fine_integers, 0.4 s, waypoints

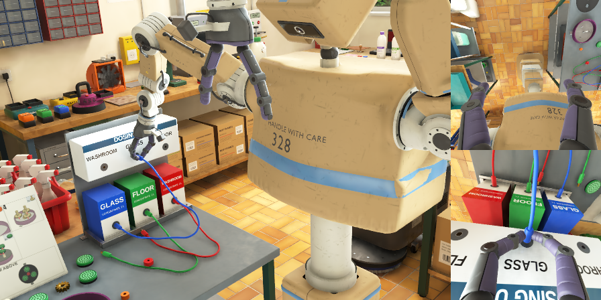R 71 -764 1083, 6 -39 -92, 99 14 0, 7, tips 0 -7 144, 0 16 145. L 340 66 1463, 0 0 -100, 0 -100 0, 126, tips 0 75 146, 0 -74 147. Base. Camera 820 631 1660, -59 -73 -35, -76 65 -7
7122,-76408,108314,18416,21293,-3752,711,0,-748,14384,0,1623,14467,34019,6636,146272,-31402,-2,46,12610,0,7455,14602,0,-7406,14654,0,0,0

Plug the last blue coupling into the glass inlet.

7259,-77572,108391,18341,21246,-3850,0,0,2243,12290,0,-2974,11091,34017,6762,146272,-31404,-3,44,12610,0,7455,14602,0,-7406,14654,15,-8,0
